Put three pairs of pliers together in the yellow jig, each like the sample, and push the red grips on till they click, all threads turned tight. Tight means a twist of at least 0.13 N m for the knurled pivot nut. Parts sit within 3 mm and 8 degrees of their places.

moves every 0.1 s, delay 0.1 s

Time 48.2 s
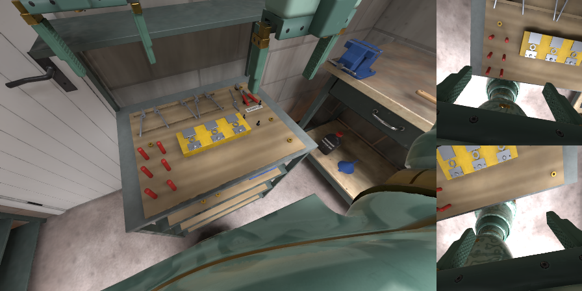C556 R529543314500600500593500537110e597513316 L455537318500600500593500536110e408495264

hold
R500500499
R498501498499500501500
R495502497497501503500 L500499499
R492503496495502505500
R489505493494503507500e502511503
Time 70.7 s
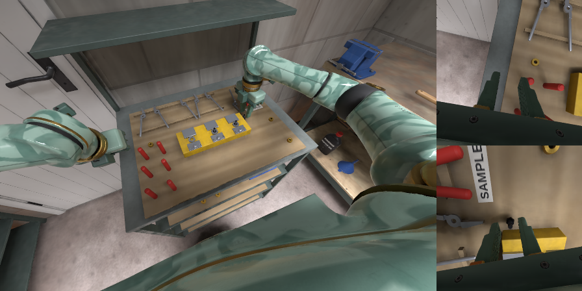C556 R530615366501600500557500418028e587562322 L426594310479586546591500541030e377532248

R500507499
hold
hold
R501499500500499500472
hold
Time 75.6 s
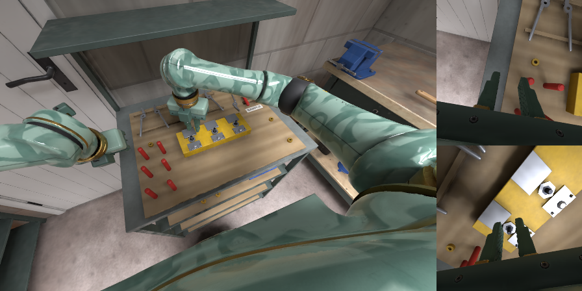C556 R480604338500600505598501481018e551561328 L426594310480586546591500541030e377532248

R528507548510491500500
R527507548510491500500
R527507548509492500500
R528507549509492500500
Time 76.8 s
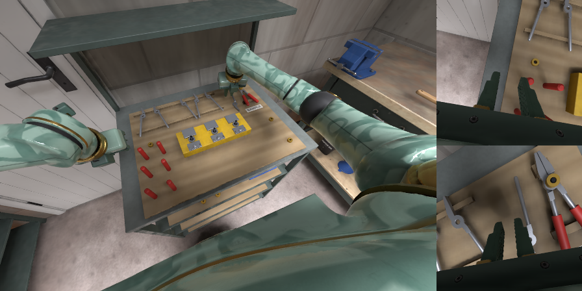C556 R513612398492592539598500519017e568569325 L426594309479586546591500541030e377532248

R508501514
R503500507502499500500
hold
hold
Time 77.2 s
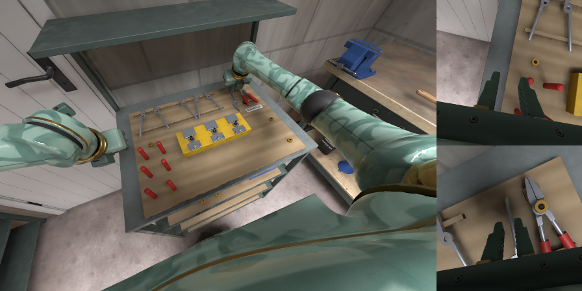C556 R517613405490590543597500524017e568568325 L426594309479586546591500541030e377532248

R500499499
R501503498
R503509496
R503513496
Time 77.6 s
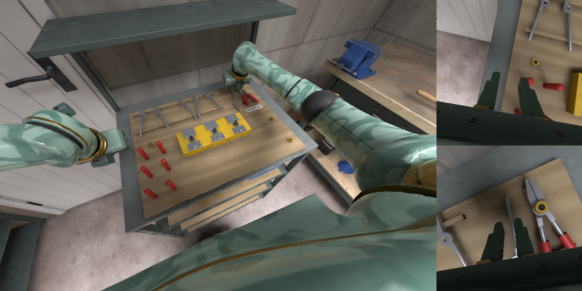C556 R517614405490590543597499524017e568568325 L426594309479586546591500541030e377532248

R502513497
R501510498
hold
hold
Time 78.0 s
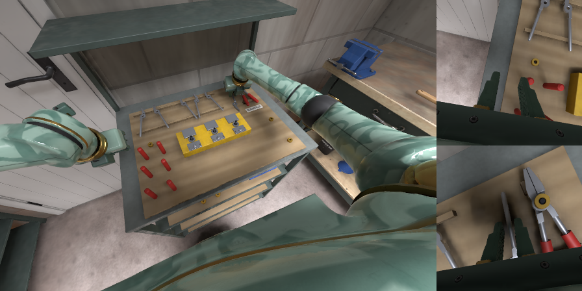C556 R518619403490590543597499524017e569571323 L426594309479586546591500541030e377532248

R500499500500500501483
hold
hold
hold
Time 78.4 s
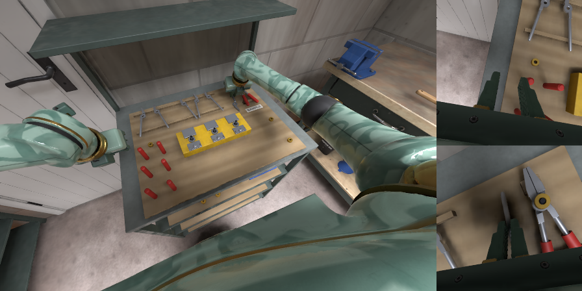C556 R518619403489590543597500524007e569571323 L426594309479586546591500541030e377532248

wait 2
R500487498500499499500
R500475495499496498500
R501477491498491495500
R500488487497486493500
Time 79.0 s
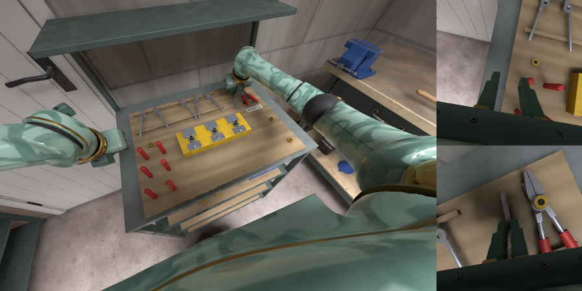C556 R518614403489590543596499526007e570569324 L426594309479586546591500541030e377532248

R500495486497483492500
R501496486496483492500
R501495486496483492500
R501495485496483492500
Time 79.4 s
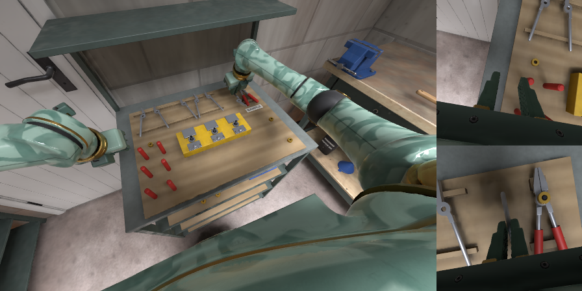C556 R518611397490593536587491547007e572568324 L426594309479586546591500541030e377532248

R500495485496483492500
R501495486496483493500
R501495486496482494500
R501496485496482494500
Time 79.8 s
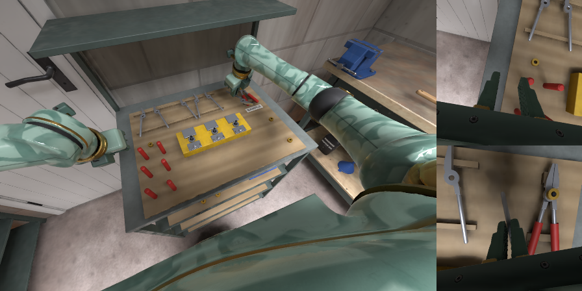C556 R519609391493595529571485568007e573566325 L426594309479586546591500541030e377532248

R500496485496482494500
R500495485496482494500
R500495486496483494500
R501495486496483495500
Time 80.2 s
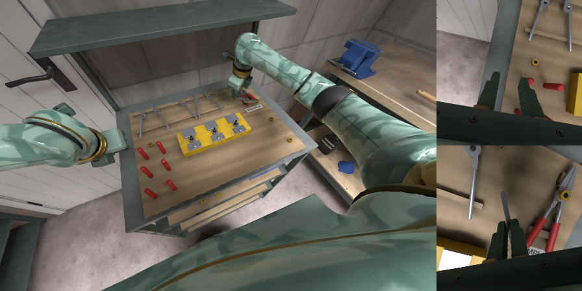C556 R519607385494597522549484586007e574565325 L426594309479586546591500541030e377532248

R501495485495482495500
R501495485495482496500
R500495485495482497500
R500495486495482497500
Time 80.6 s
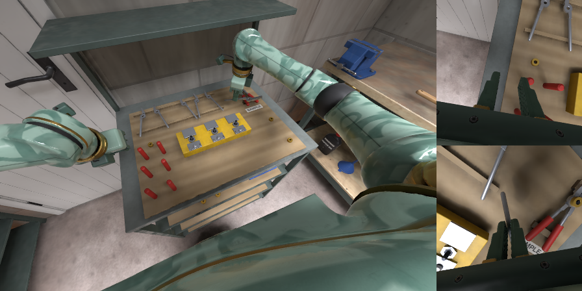C556 R519605379496599514524487596007e575563325 L426594309479586546591500541030e377532248

R501495486495482497500
R501495485496482497500
R501495485496482497500
R500495485495482497500
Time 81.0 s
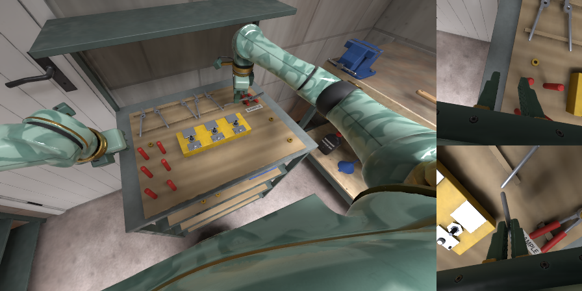C556 R519604373498600507497493600007e576562325 L426594309479586546591500541030e377532248

R500495485495481497500
R501495486495481498500
R501495486494482499500
R501496485494482499500
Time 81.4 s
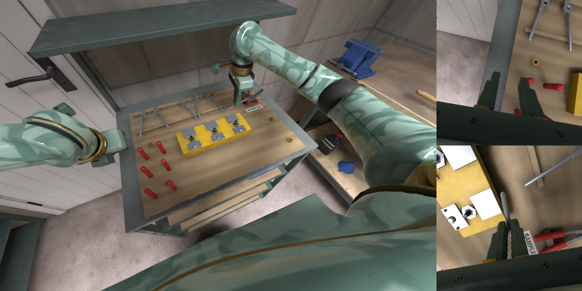C556 R519602368501600499470501595007e576561326 L426594309479586546591500541030e377532248

R501496485495482499500
R501496486495482500500
R501495486494482500500
R500496485494482500500
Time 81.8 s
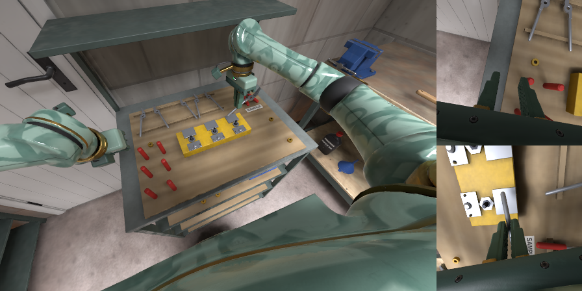C556 R520600362503600492446508584007e577559326 L426594309479586546591500541030e377532248

R500497485494482500500
R501499486494482501500
R501500486494482502500e503496500
R501501485494482503500e503496500
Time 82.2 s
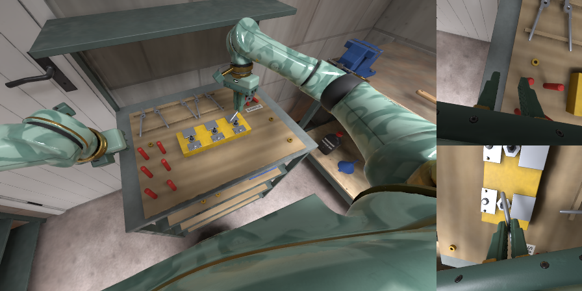C556 R520599356505599484426515565007e577558326 L426594309479586546591500541030e377532248

R500501485494483503500e503495500
R500501486494483503500e502496501
R501501486494483503500e501497501
R501502486493482503500e501496501
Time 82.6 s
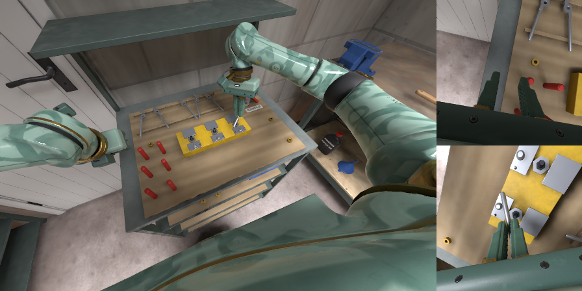C556 R520600350506597477411516542007e578557327 L426594310479586546591500541030e377532248

R501501486493482503500e501497500
R501501486494483504500e501497500
R500502485494483504500e502497500
R500501485493483505500e501499500
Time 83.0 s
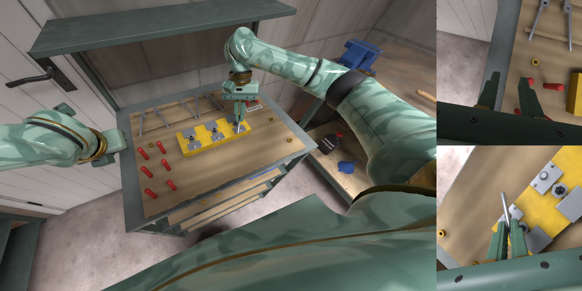C556 R520601344509595469402514516007e579556327 L426594310479586546591500541030e377532248

R500501485493483505500e501498500
R501501487493484505500e501498500
R501501488494485505500e501500500
R501501489495487504500e501500500
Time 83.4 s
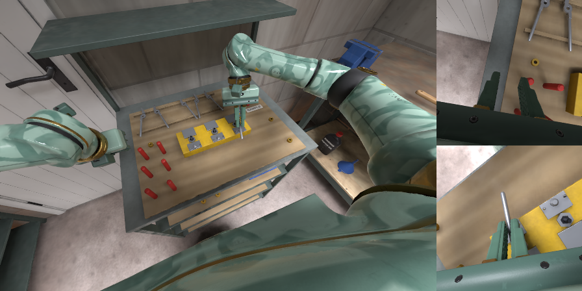C556 R520602338511592462401507490007e579555327 L426594310479586546591500541030e377532248

R500503492496491503500e500499500
R500504495497494502500e500499500
R500503497
hold
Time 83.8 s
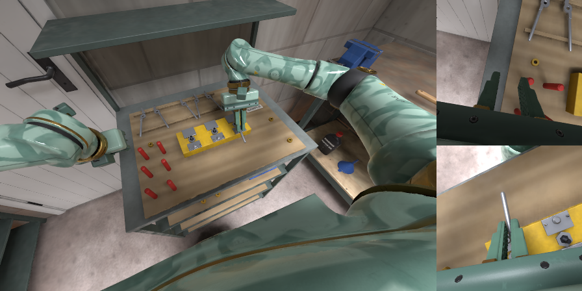C556 R520603335512590458403502475007e579555327 L426594310479586546591500541030e377532248

hold
hold
R501503500
R501507501501500499500
R501509501
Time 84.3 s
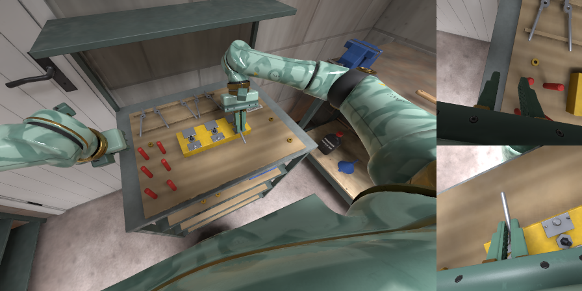C556 R520604334512590458403501474007e579555327 L426594310479586546591500541030e377532248

R500508500
R500509499
R500509500
hold
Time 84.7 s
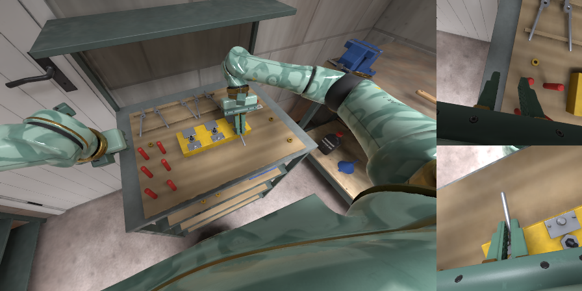C556 R521608335513590458403502474007e579558326 L426594309479586546591500541030e377532248

R500501500
hold
hold
R500500499500500500511
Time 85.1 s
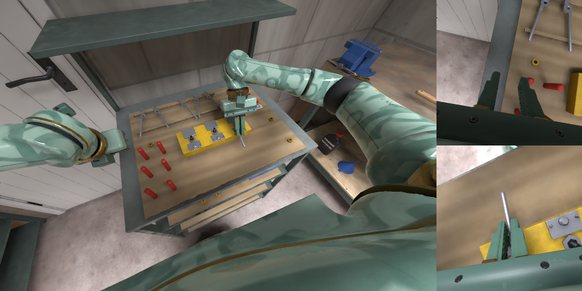C556 R521610335513590458403502474007e579559326 L426594310479586546591500541030e377532248

hold
hold
hold
R500492500
R499479500500501500500
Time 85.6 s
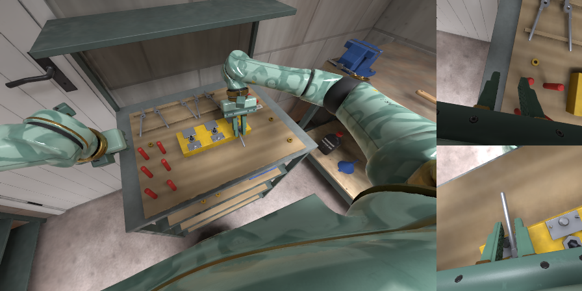C556 R521610335513590458403502474018e579559326 L426594309479586546591500541030e377532248

R497476502502505499497
R494486505505511496500
R492497507506515495500
R491501508507517495500
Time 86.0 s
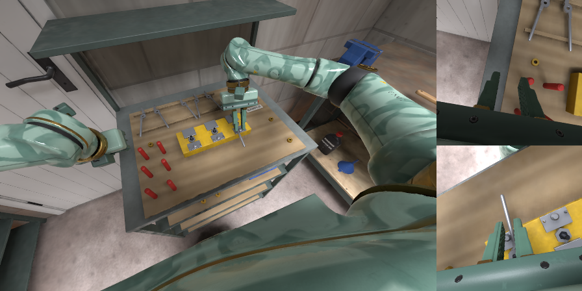C556 R519603336512591461402505482015e578553327 L426594310479586546591500541030e377532248

R491502508507517495500
R492502508507517495500
R492502509507517495500
R491501509507517496500
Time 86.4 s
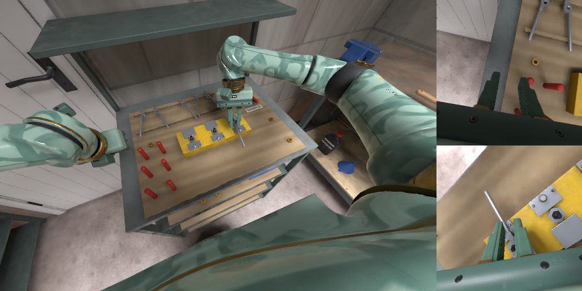C556 R515604339510594467401513508015e576552328 L426594309479586546591500541030e377532248

R491501508507517497500
R491502508507518497500
R491502508507518497500
R491502508507517497500
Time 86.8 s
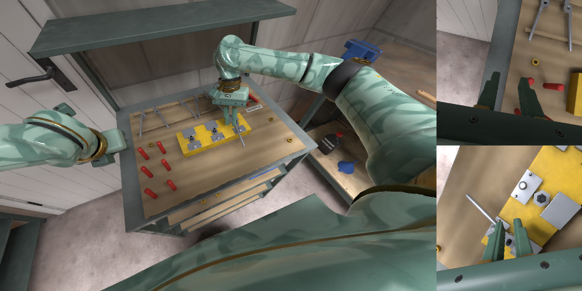C556 R511605343508596474408517534015e574551329 L426594310479586546591500541030e377532248

R491501508506517498500
R492501508506518498500
R492501509507518498500
R491502508506518498500
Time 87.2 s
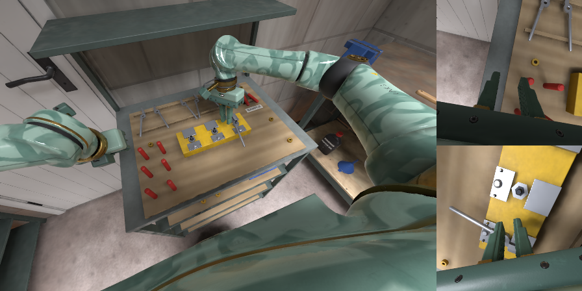C556 R508605347506598482420516558015e572550329 L426594309479586546591500541030e377532248

R491502508506518499500
R491501508506518500500
R492501508506518501500
R492501508506518500500
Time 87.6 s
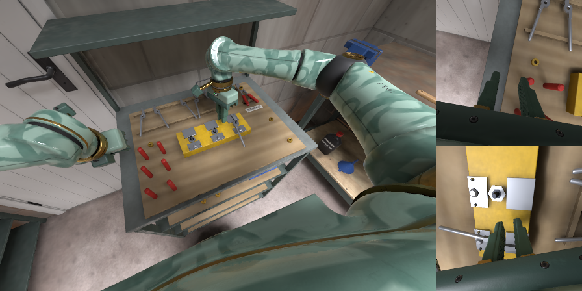C556 R504606350504599489439511579015e569549330 L426594309479586546591500541030e377532248

R491502508506518500500
R491502509506518500500
R491501509505518501500
R492501508505518501500
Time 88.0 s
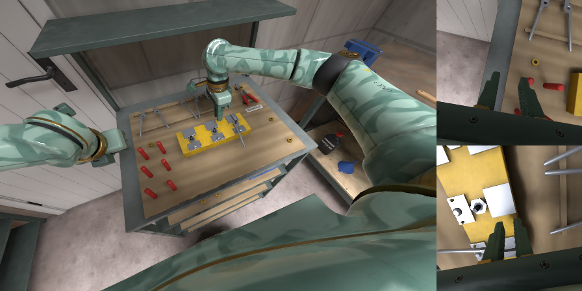C556 R500607354502600497462503593015e567548330 L426594309479586546591500541030e377532248

R492501508506518502500
R491501508506518502500
R491501508505518502500
R491501508505518503500
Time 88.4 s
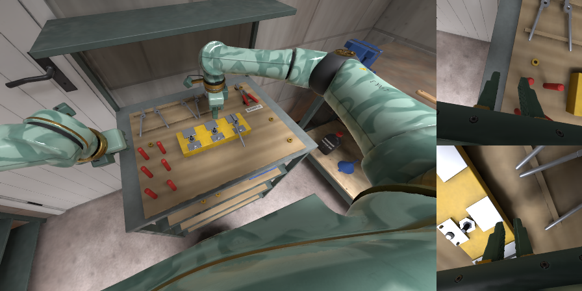C556 R496608358500600505488495599015e565548331 L426594309479586546591500541030e377532248

R492501509505518503500
R491501508505518504500
R491501508505518504500
R492502508505518504500
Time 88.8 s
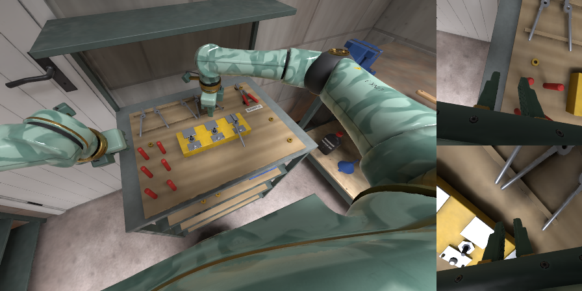C556 R492609362498599512515488598015e562548331 L426594309479586546591500541030e377532248

R491502508504518505500
R491501508504517506500
R491501508504517506500
R492501508504517506500
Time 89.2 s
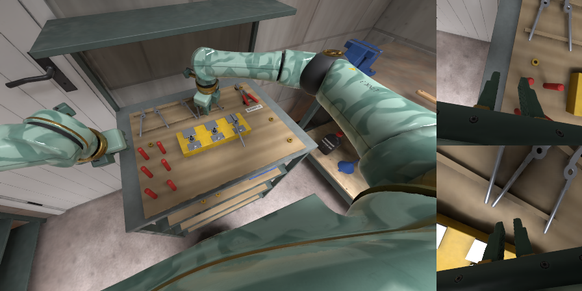C556 R489610365495598519541484590015e560548331 L426594309479586546591500541030e377532248

R491501508504518506500
R491501509505518506500
R491501509505517506500
R492501508504517506500
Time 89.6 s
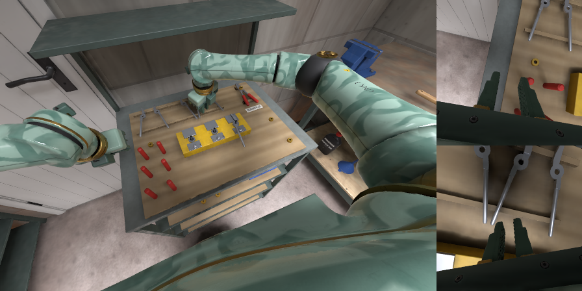C556 R485610369493596527565484575015e557549331 L426594309479586546591500541030e377532248

R492501508503517507500
R491501508504517508500
R491501508504517509500
R492502508503517508500
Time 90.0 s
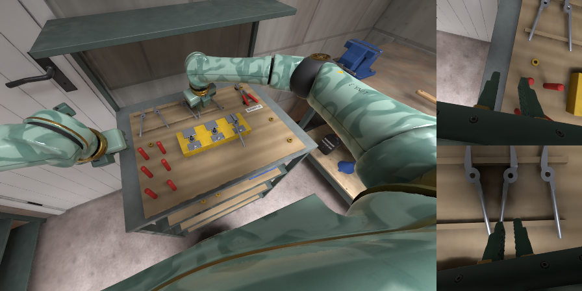C556 R481611373491594534583488555015e554550331 L426594309479586546591500541030e377532248

R492501507503515508500
R493500507503513507500
R494500506503511506500
R496500504502509504500
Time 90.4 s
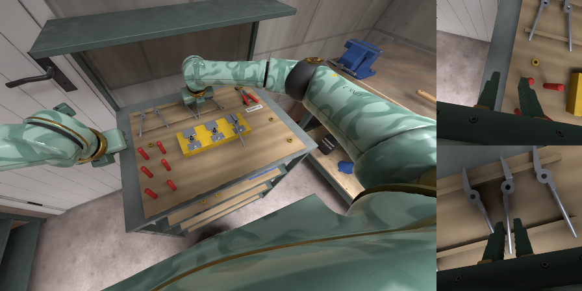C556 R478612376489591540594496535015e552552330 L426594309479586546591500541030e377532248

R497500501501505503500
R499500500501502501500
hold
hold
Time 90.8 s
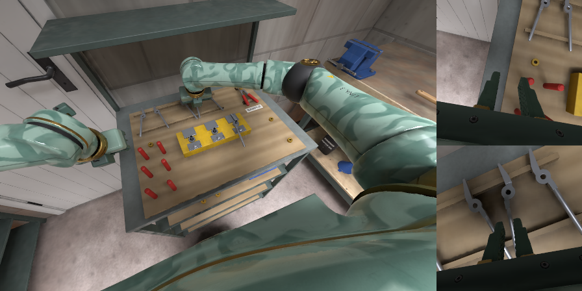C556 R476612377489589543597499526015e551552330 L426594309479586546591500541030e377532248

hold
R501506500
R502512501
R502514501
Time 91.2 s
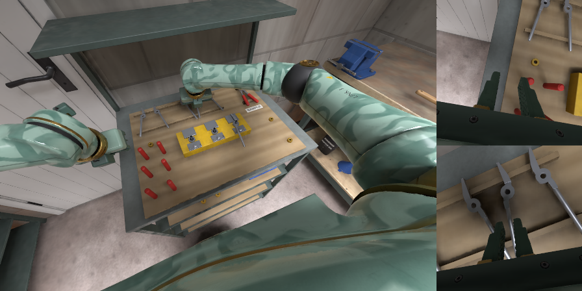C556 R476614377489589543597499526015e550553330 L426594310479586546591500541030e377532248

R501511500
R500507499
hold
hold
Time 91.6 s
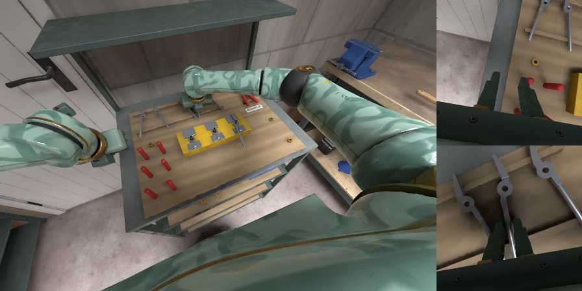C556 R477618377489589543597499526015e550556329 L426594309479586546591500541030e377532248

R501499499500500501485
hold
R500499500500500500500
R500499500
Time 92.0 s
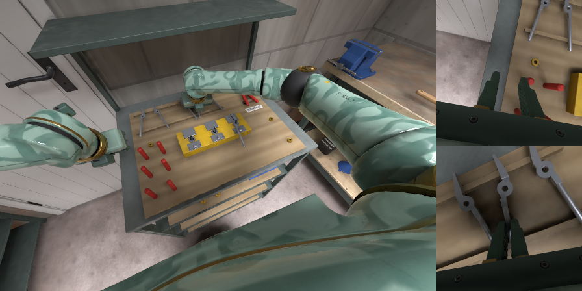C556 R477618377488589543597500526007e551556329 L426594309479586546591500541030e377532248

hold
hold
R501487497
R504475492
R510475477
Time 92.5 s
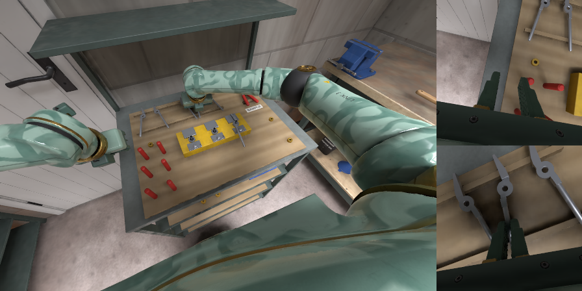C556 R477617377489589543597500526007e551555329 L426594309479586546591500541030e377532248

R517482461
R521487453
R522489452499500499500
R521489452
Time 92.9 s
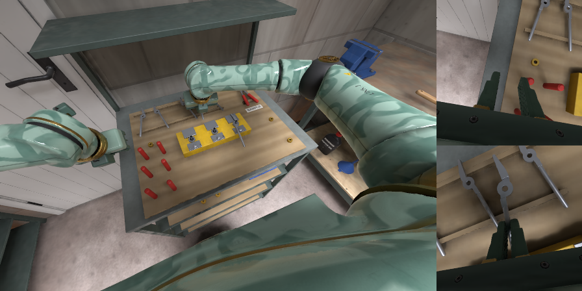C556 R483608364488589544597500526007e561551331 L426594310480586546591500541030e376532248

R521490451
R522493451
R521497452
R519501457
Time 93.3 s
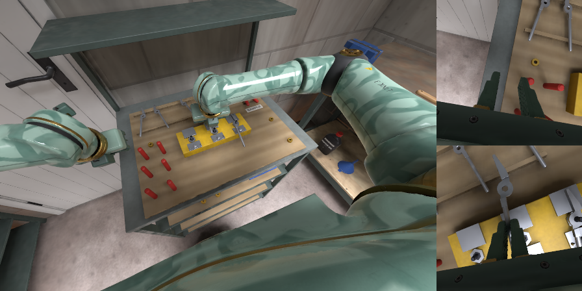C556 R492604344488589544596500526007e570547330 L426594310480586546591500541030e377532248

R516504463499500499500
R512506474
R508506483
R504504491
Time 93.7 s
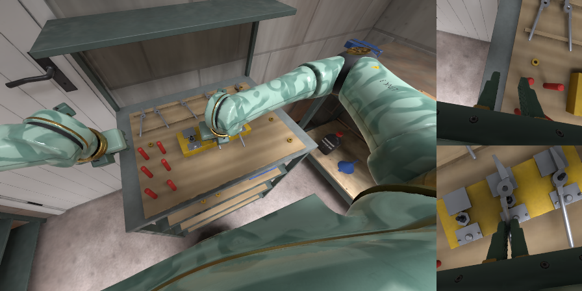C556 R498605329488589543596500526007e573547330 L426594310479586546591500541030e377532248

hold
hold
hold
R498501500501500501500
R497503500501500502500
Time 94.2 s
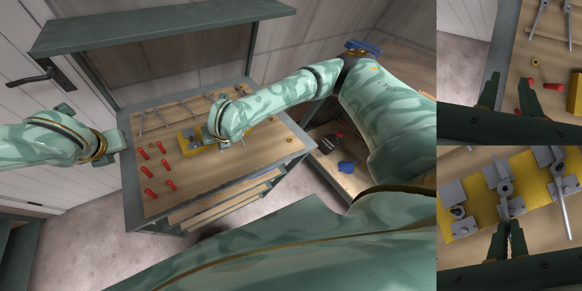C556 R499606326488590543596500526007e573547330 L426594309479586546591500541030e377532248

R498506500
R500508500
R500509500
R500509500
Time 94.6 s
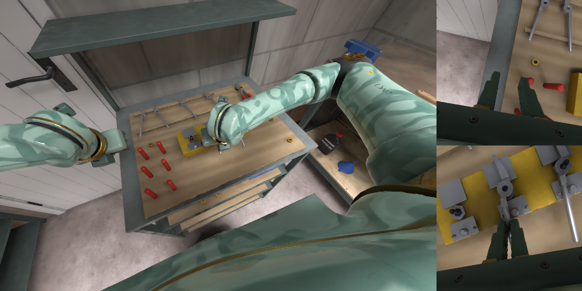C556 R498609327487589543596501526007e572549329 L426594309479586546591500541030e377532248

hold
hold
R501500500
hold
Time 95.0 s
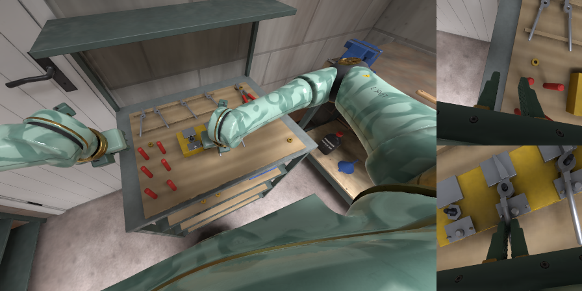C556 R498611327487589544596501526007e573551329 L426594309479586546591500541030e377532248

R500500499500500500511
hold
hold
hold
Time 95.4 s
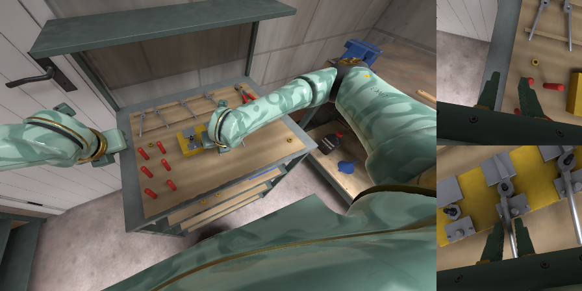C556 R498611327487589544596501526018e573551329 L426594309479586546591500541030e377532248

R500497500
R500486502
R500475507500499500497
R500478524500496500500
R499487543500493500500
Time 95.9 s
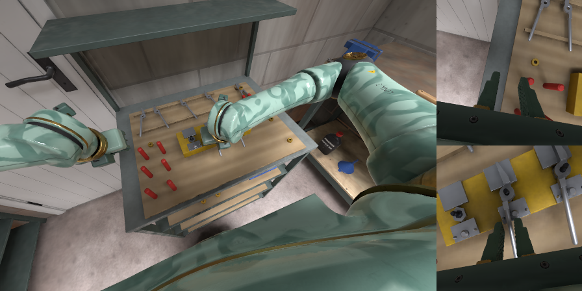C556 R498606328487589544596501527015e573548329 L426594309479586546591500541030e377532248

R498496554501491500500
R498500556501491500500
R498505555501491500500
R498508555501491501500
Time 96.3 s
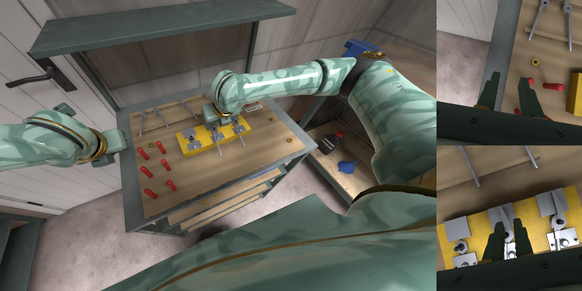C556 R498603348483589542593500538015e580548328 L426594309479586546591500541030e377532248

R498510555501491501500e497505500
R499509555501491501500
R499508550501491500500
R499508543501493500500
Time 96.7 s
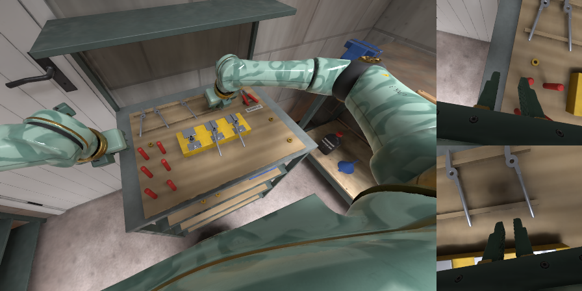C556 R497607372477589539587500550015e578550328 L426594310479586546591500541030e377532248

R498506532502495500500
R499504522502496500500
R499502511
hold
